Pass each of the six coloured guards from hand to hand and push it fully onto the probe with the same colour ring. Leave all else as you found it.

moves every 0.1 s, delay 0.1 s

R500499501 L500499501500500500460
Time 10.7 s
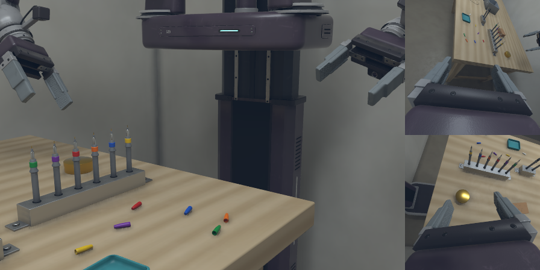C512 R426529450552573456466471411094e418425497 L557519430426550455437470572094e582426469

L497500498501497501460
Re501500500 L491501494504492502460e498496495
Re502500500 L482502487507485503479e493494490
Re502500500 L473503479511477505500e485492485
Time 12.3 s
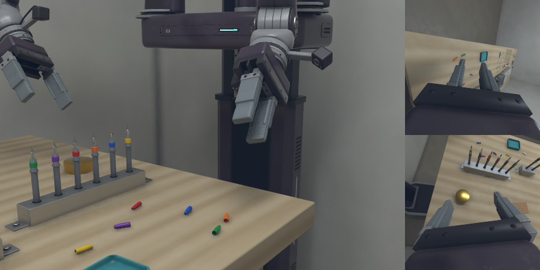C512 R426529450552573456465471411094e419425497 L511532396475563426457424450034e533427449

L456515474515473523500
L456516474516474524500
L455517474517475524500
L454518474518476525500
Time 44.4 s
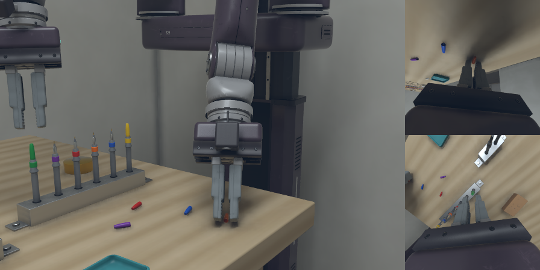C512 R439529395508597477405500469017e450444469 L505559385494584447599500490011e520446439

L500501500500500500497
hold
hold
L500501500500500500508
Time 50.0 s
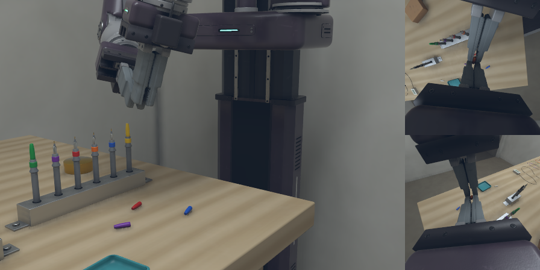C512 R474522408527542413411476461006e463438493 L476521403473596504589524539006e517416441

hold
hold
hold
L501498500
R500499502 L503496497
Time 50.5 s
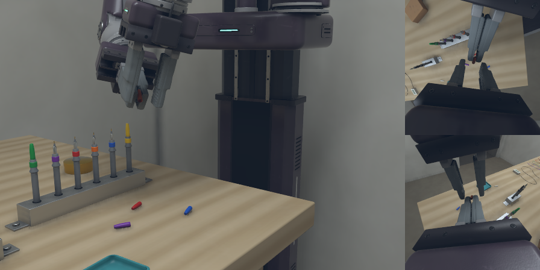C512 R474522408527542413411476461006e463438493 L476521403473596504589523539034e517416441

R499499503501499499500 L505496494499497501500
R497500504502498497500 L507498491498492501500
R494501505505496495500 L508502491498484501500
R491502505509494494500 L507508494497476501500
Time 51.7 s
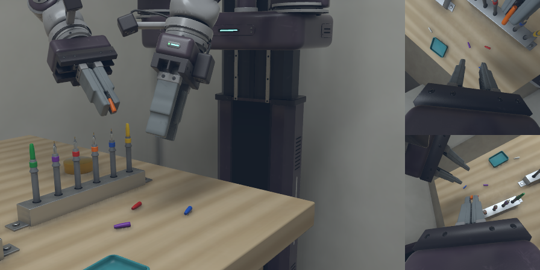C512 R462526413549571449423509437006e449432484 L483533396474591469511535593034e518421445

R486506506517496514500 L507515500499467509500
R487506505516497517500 L507516500500467509500
R489506505513498518500 L507516500500468510500
R491505504511499518500 L507516500500468510500
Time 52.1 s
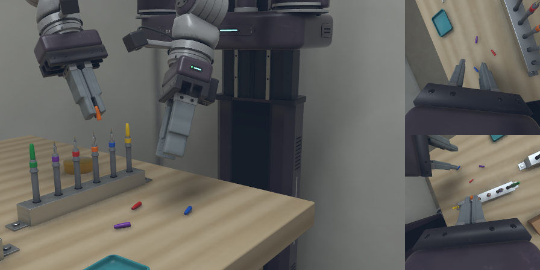C512 R456529415535589471424509435006e449429479 L486540395480589458462533586034e519430450

R495504503508500515500 L508515500500468510500
R498502502504500511500 L508516500500468510500
R500501502502500506500 L507516500499468510500e494518502
R500500501501500503500e503500499 L507515501499470509500e492515500
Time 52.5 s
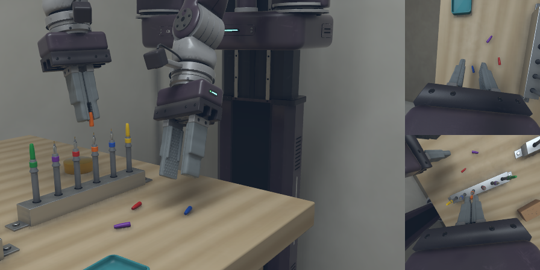C512 R453530415518596480423500436006e454428477 L489547395489586451422523559034e519439453

L506512501499476508500e493510497
L504508501499483506500e495507497
L502504502500490503500e496504498
R501499502 L501501501500496501500e498502499
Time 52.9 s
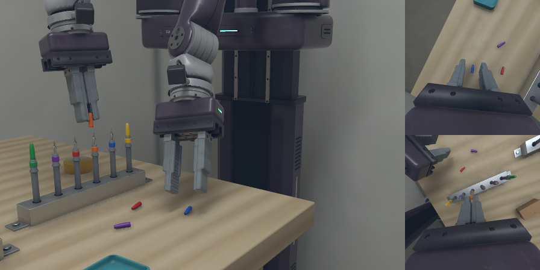C512 R453531415516597480423500436006e455427476 L491553395496585448406514531034e517444453

Le500500499
hold
hold
R501500501
R502502500
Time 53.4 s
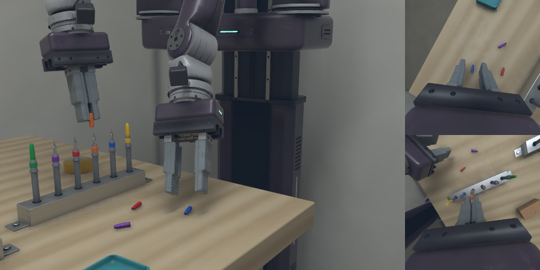C512 R453531415516597480423500436006e455427476 L491553395496585448405514529034e516444453

R502504500
R502505500500500501500
R501507501
R501507501
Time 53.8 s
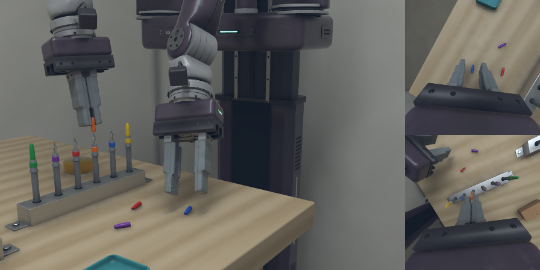C512 R454533415516597480423499436006e456429476 L491553395496585448405514529034e516444453

R500507501
R500507502
R501508501
R501508501 L500499501
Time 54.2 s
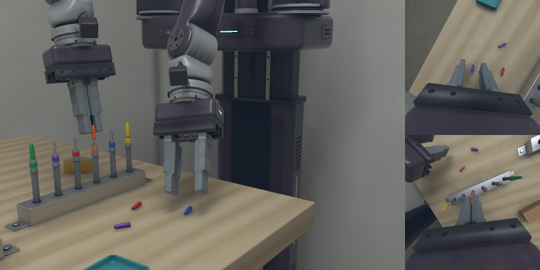C512 R454536415515597480423499436006e456431475 L491553395496585448405514529034e516444453

R500508502
R500509502
R500507502
R500507502
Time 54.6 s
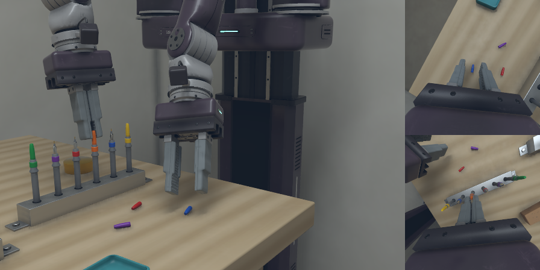C512 R454537415516597480423499436006e455433474 L491553395496585448405514529034e516444453

hold
hold
R500502502
R500499501
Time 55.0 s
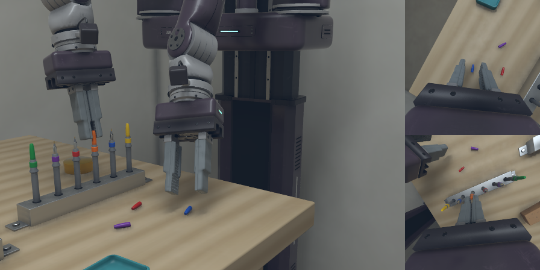C512 R454537415516597479423499436006e455433474 L491553395496585448405514529034e516444453

R500498501
hold
R500498501499500500500
hold
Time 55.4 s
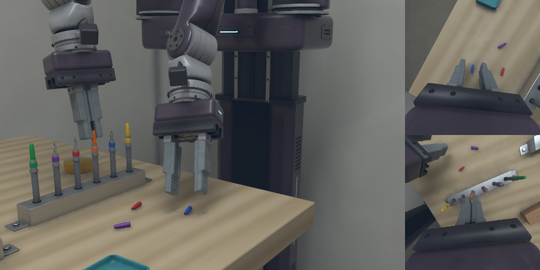C512 R454537415516597480423499436006e455433474 L491553395496585448405514529034e516444453

hold
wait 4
R500497501
hold
hold
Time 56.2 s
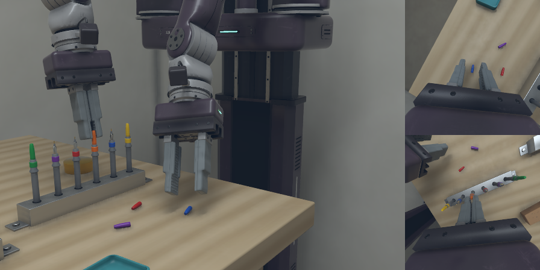C512 R454537415516597480423499436006e455432474 L491553395496585448405514529034e516444453

hold
R499501501 L500502502500500500479
R499505501 L500505502
L500509502
R500504501500500501511 L500511502
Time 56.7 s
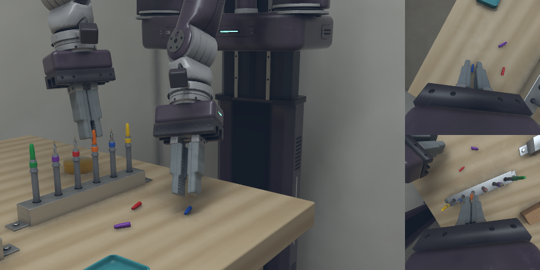C512 R454537415516597480424499436006e455433474 L491554395496585448405514529013e516445453

R500503501 L500510502
R500501501 L500507501
R500496502500500500500 L500504501
R501493503 L501502502
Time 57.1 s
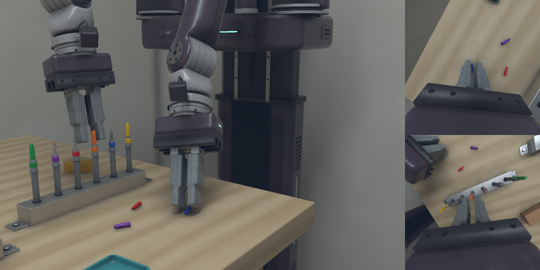C512 R454538414515597480424499436017e455433474 L491558395497585448405514529013e516449452

R500488502
R500483501 L501501502
R500481501
R500482501
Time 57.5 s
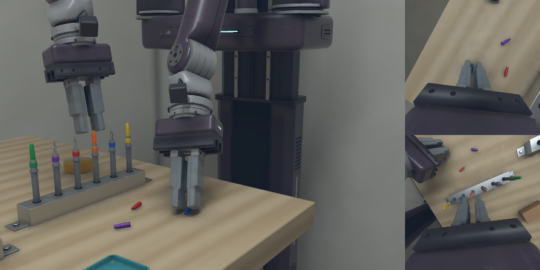C512 R454534415515597480424499436017e456430475 L491559395496585448405514529013e516450453

R500489501
hold
hold
hold
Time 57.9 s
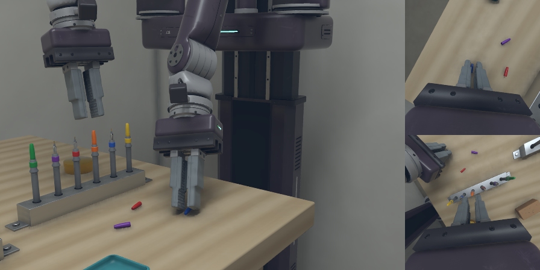C512 R454529415515597480424499436017e456427477 L491559395496585448405514529013e516450453

hold
hold
hold
R501500501
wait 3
L501501502500499499497
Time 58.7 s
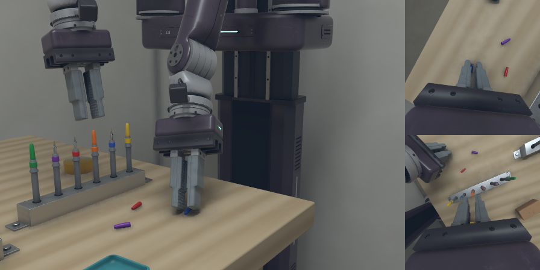C512 R454530415515597480424499436017e456427476 L491559395496585448405514529013e516450453

hold
L501500501500500500497
hold
R500499501 L501500501
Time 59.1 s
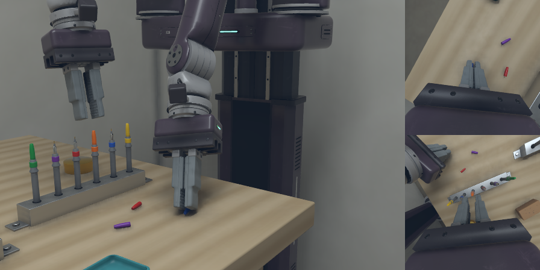C512 R454530415515597480424499436017e456427476 L491559395497585448405514529006e515450453

hold
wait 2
R500499501500500500535 L501496501500500500497
L500492502501501500500
L498485503502505500500
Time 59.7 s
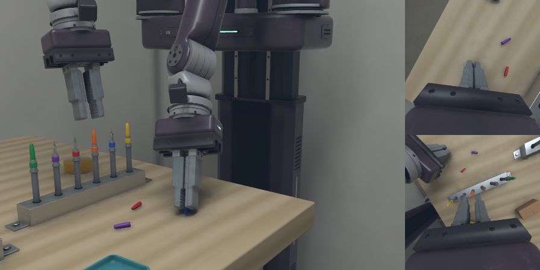C512 R454529415515597480424499436018e456427476 L491558396497585448405514529006e516449453

L495480505503510499506
L491478510504517499500
L487478513506523500500
L485479514506527502500
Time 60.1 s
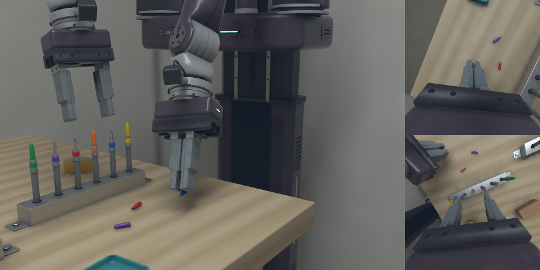C512 R454529415516597480424499436052e456427476 L489551398490587452411514543006e517442453

L484479515505529503500
R501499501498498499500 L484479517503530504500
R502498501496495499500e498499501 L484478516501530506500e519494511
R503498502492492497500e499499500 L484478516499529508500e517496509
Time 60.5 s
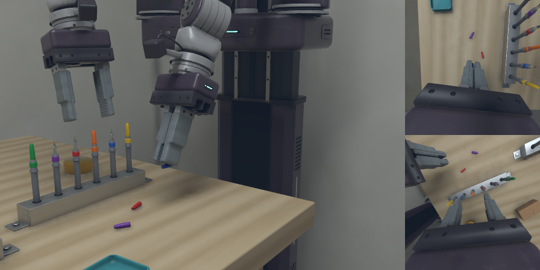C512 R454529415516596479424499435052e456427477 L482543403471589465434508575006e523434456

R504497502489488496500e496498501 L484478515497528509500e513494505
R504496502487486495500e494498503 L484478514495526510500e509493502
R505496501486485495500e494499504 L484478513493525512500e508494500
R506496502485483494500e494501504 L484478513490525513500e508496500
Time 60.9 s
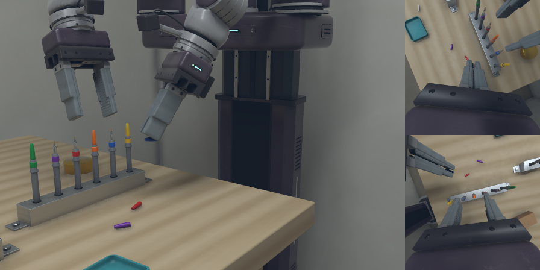C512 R456529415525592470435492424052e453425478 L476534410450583477468506595006e529432459

R507495503484481494500 L485477513488524514500e506496498
R506494503482480494500e492506504 L486477514487523515500e505497497
R507494504481479493500e491504503 L486477514486522515500e503499494
R507494504481479493500 L486478512485520515500e501500493
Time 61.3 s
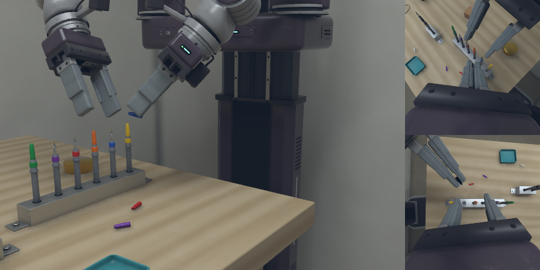C512 R458527416541581459456478413052e449426481 L470525415429569486499519598006e532430460

R507495504483480493500e490512500 L488481511486518514500e500502492
R505496504487485495500 L492486508489513511500e500502493
R504496503492490496500 L495490506493508507500e499501494
R502499503496495498500 L498495504497504504500e499501495
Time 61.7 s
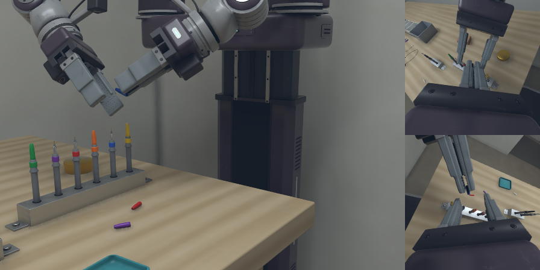C512 R461525417559567454477460411052e443431481 L465517419416553493518539590006e532430457

Re503514511 L499497502498502502500e498499495
R501499501
hold
Re505513511
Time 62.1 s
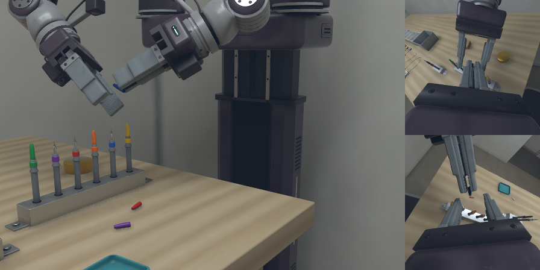C512 R461525417562564455480457412052e442432481 L464516420413550495520543588006e532429456

Re504513511
Re504513511
Re504513511
Re504513511
Re504513511
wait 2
R500498502500500500468
R500496503
R501494503
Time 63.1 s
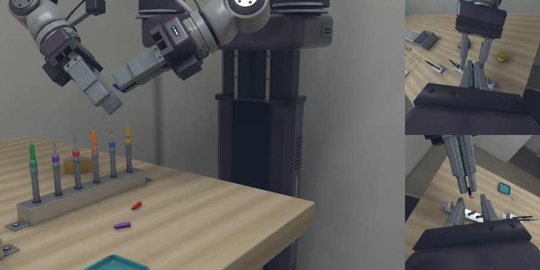C512 R461525417562564455480457412023e442432481 L464516420413550495520543588006e532429456

R502492504
R503492504
R502492504
R502494503
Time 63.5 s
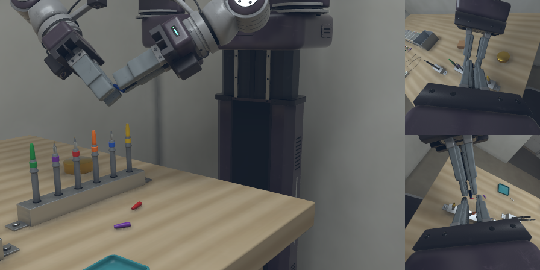C512 R462522418562564455480457412020e443429482 L464516420413550495520543588006e532429456

hold
R501498501
R500498501500499500480
hold
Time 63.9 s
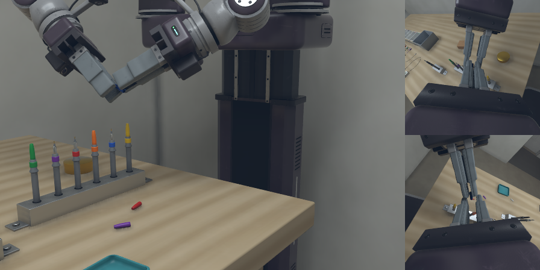C512 R462521419562564455480457412015e443428483 L464516420413550495520543588006e532429456

hold
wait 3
L501499501500500500528
hold
hold
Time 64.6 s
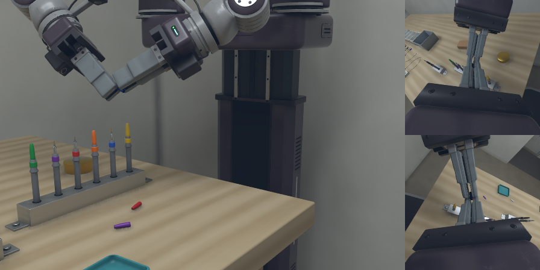C512 R462521419562564455481457412006e443428483 L464516420413550495520543588007e532429456

hold
R501500501 L501498501
R500501501499500500500 L503497501
R500502501498497501500e499502501 L505496500501499500500e501494497
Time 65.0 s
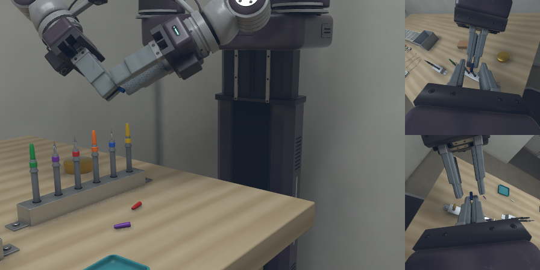C512 R462521419562564455481457412006e443428483 L465516420413550495520543588034e532429456

R500502501496492504500e499503500 L508497498501498499500e501493495
R501503500493485508500 L508503493503496497500e500497494
R502504501490478511500 L507511487505492496500e498503493
R503503502487474513500 L505518481508489494500
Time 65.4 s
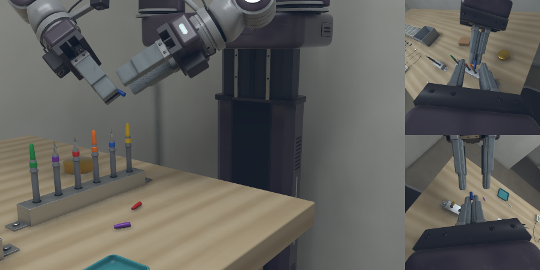C512 R462522419564566460498450414006e443430482 L468517417415552493517540590034e532427454

R502502502486472515500 L503525475510487492500
R502503502486471515500 L502529472510485492500
R502503502487471515500 L501531471510484491500
R501503502487472515500 L501531471510484491500
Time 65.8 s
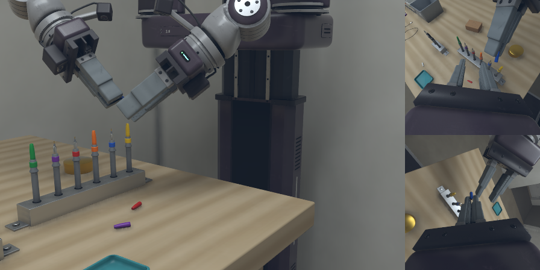C512 R463524419563573473543438434006e444432480 L469528406423562486502525597034e529432448

R501503502486472515500 L501531471511484491500
R501503502486471515500 L502530472511483491500
R501503502486471515500 L502530472510483491500
R500503501487471515500 L501528473509485491500
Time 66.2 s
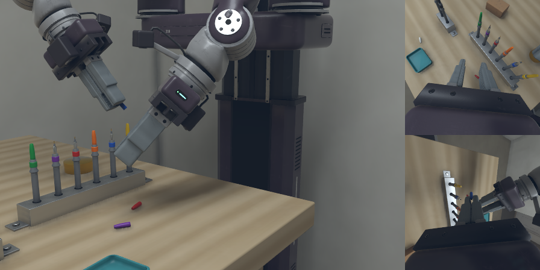C512 R463525419555581482576442472006e447432479 L469541394435574481482509598034e524439439

R500503501487471515500 L501526476508487492500
R500503500486472515500 L501519482506489494500
R500502500486472515500 L501512488504492496500
R500502501486472515500 L501506494502495498500
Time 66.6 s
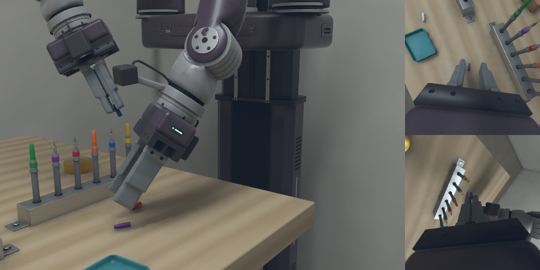C512 R463527419543589485590459518006e452431478 L470552385446582480466501594034e519446431

R500502500486471515500
R500503500487472515500
R499502500488474514500
R499501500490479511500
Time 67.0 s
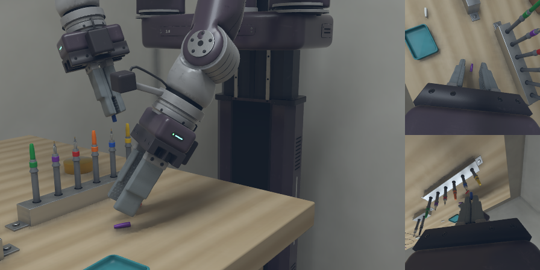C512 R463529418530594483579486560006e456429479 L470553383448583479463500593034e518448430

R500501500493486508500
R500499500495492505500
R500499501498496502500
R500499501
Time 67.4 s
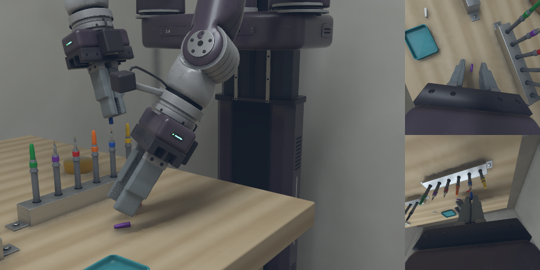C512 R463529418524595479567500574006e459427481 L470553383448583479463500593034e518448430

hold
hold
L500499501
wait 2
R500500501501500502500
R501502500503500504500
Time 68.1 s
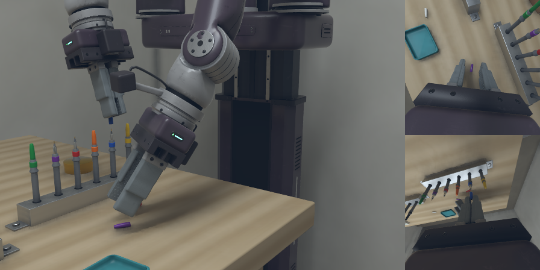C512 R463529418523595479567500575006e459428481 L470553383448583479463500593034e518448430

R501504500504500505500
R500506500504500505500 L500499501
R500507501503500504500
R500507501
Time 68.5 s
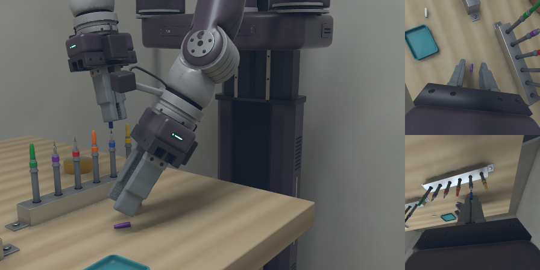C512 R463531417517597485567500575006e461429478 L470553383448583479463500593034e518448430

R500507501
R500507501
R500508501
R500508501
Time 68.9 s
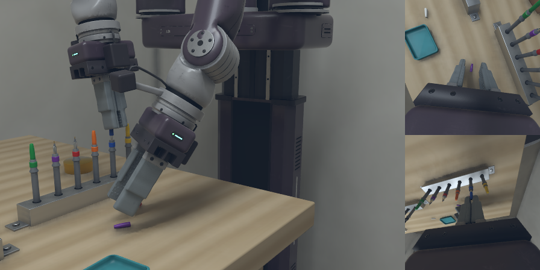C512 R464534417516598485567500575006e461431477 L470553383448583479463500593034e518448430

R500508501
R500510501
R500510501
hold
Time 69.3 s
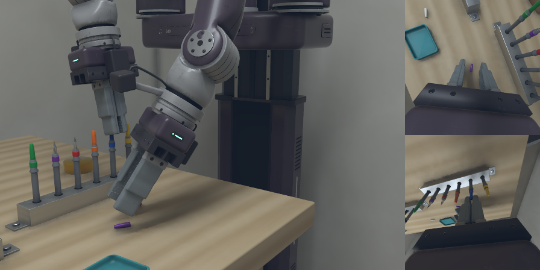C512 R463536417516598485567500575006e461433477 L470553383448583479463500593034e518448430

R500507501
hold
hold
R500502501
R500499501
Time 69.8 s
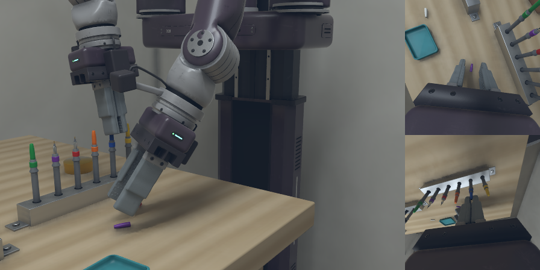C512 R463536417516598485567501575006e461433476 L470553384448583479463500593034e518448430

R500498501
hold
hold
hold
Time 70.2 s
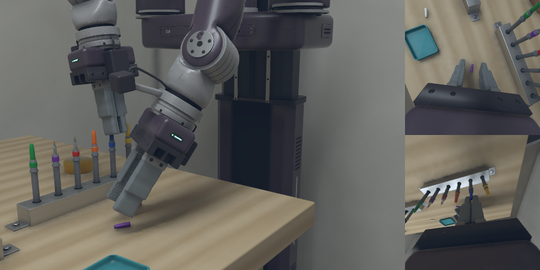C512 R463536417516598485567500575006e461433477 L470553383448583479463500593034e518448430

hold
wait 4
R500497501
hold
hold
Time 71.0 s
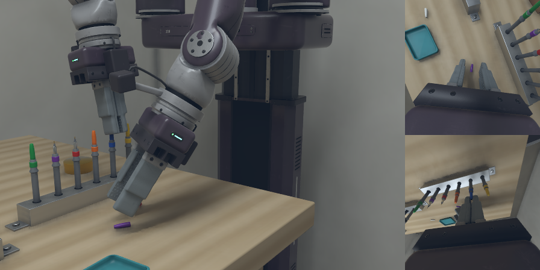C512 R463536417516598485567500575006e461433477 L470553383448583479463500593034e518448430

hold
R500502501 L500502502500500500479
R500505501 L500505502
L500509502500501499500
R500504501500500500511 L501511502
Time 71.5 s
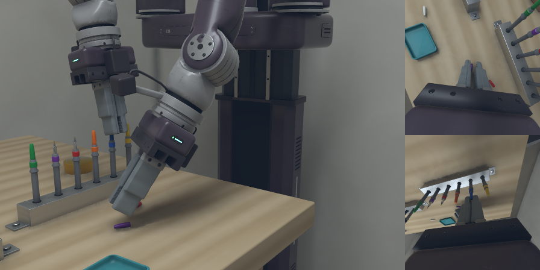C512 R464536417516598485567501575006e461433477 L470554384448583479463500593013e518449430

R500503501 L501510502
R500499501 L500507501
R500495502 L500504502
R500494503 L500502502
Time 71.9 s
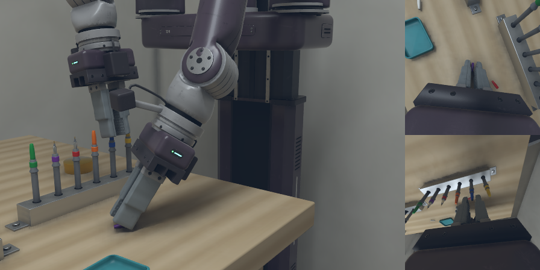C512 R463537417516598485567500575017e461433476 L470559384448583480464500593013e517452429

R500489502
R500483501
R500481501
R500482501
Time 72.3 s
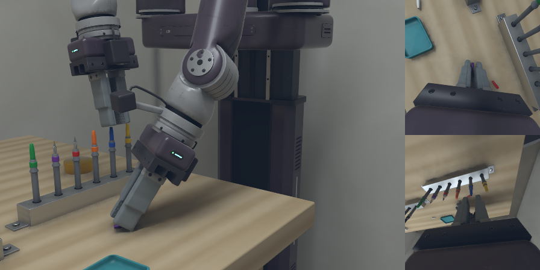C512 R463532417516598485567501574017e461430478 L470559384448583480464500593013e517453429

R500489501
hold
hold
hold
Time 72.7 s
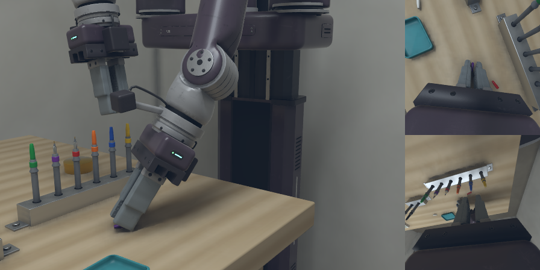C512 R463528417516598485567501574017e462427479 L470559384448583480464500593013e517453429

R500499502
L500500502500500500497
hold
L500500502500500500497
hold
